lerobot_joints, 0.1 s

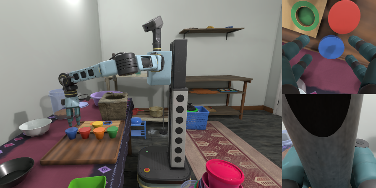R joints -40 69 47 133 52 -19 118, 523 -323 1078, 95 31 -5, 31 -95 0, 0, tips 19 12 115, 19 -17 84, -19 -20 80, -19 10 103. L joints 93 65 -105 80 94 -78 -53, 506 428 807, -1 -1 -100, -39 92 0, 59, tips 18 38 131, 19 -38 131, -19 -38 131, -19 37 131. Torso joints 604. Base. Camera 118 1118 1106, 5 -97 -22, -100 -5 -2
{"right_j1.pos": -40.5, "right_j2.pos": 68.9, "right_j3.pos": 47.2, "right_j4.pos": 132.9, "right_j5.pos": 52.3, "right_j6.pos": -19.0, "right_j7.pos": 117.9, "right_grip.pos": 0, "right_thumb_x.pos": 18.6, "right_thumb_y.pos": 12.5, "right_thumb_z.pos": 114.5, "right_index_x.pos": 18.6, "right_index_y.pos": -16.9, "right_index_z.pos": 83.8, "right_middle_x.pos": -18.6, "right_middle_y.pos": -20.3, "right_middle_z.pos": 80.3, "right_ring_x.pos": -18.6, "right_ring_y.pos": 10.4, "right_ring_z.pos": 102.9, "left_j1.pos": 92.6, "left_j2.pos": 65.3, "left_j3.pos": -104.9, "left_j4.pos": 79.5, "left_j5.pos": 94.1, "left_j6.pos": -78.1, "left_j7.pos": -53.3, "left_grip.pos": 53, "left_thumb_x.pos": 18.3, "left_thumb_y.pos": 37.6, "left_thumb_z.pos": 130.9, "left_index_x.pos": 18.6, "left_index_y.pos": -37.9, "left_index_z.pos": 131.2, "left_middle_x.pos": -18.6, "left_middle_y.pos": -37.7, "left_middle_z.pos": 131.2, "left_ring_x.pos": -18.6, "left_ring_y.pos": 37.4, "left_ring_z.pos": 131.1, "t1.pos": 604.1, "forward.pos": 0.0, "left.pos": 0.0, "turn_left.pos": 0.0}

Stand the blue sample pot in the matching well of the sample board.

{"right_j1.pos": -41.3, "right_j2.pos": 69.8, "right_j3.pos": 49.0, "right_j4.pos": 133.2, "right_j5.pos": 54.3, "right_j6.pos": -21.0, "right_j7.pos": 117.2, "right_grip.pos": 0, "right_thumb_x.pos": 18.6, "right_thumb_y.pos": 24.7, "right_thumb_z.pos": 104.2, "right_index_x.pos": 18.6, "right_index_y.pos": -21.0, "right_index_z.pos": 84.7, "right_middle_x.pos": -18.6, "right_middle_y.pos": -23.3, "right_middle_z.pos": 84.3, "right_ring_x.pos": -18.6, "right_ring_y.pos": 18.3, "right_ring_z.pos": 91.5, "left_j1.pos": 92.9, "left_j2.pos": 62.6, "left_j3.pos": -106.0, "left_j4.pos": 73.5, "left_j5.pos": 95.2, "left_j6.pos": -77.4, "left_j7.pos": -56.6, "left_grip.pos": 53, "left_thumb_x.pos": 18.2, "left_thumb_y.pos": 37.5, "left_thumb_z.pos": 130.9, "left_index_x.pos": 18.6, "left_index_y.pos": -38.0, "left_index_z.pos": 131.2, "left_middle_x.pos": -18.6, "left_middle_y.pos": -38.1, "left_middle_z.pos": 131.2, "left_ring_x.pos": -18.6, "left_ring_y.pos": 38.4, "left_ring_z.pos": 131.1, "t1.pos": 605.1, "forward.pos": 0.0, "left.pos": 0.0, "turn_left.pos": 0.0}
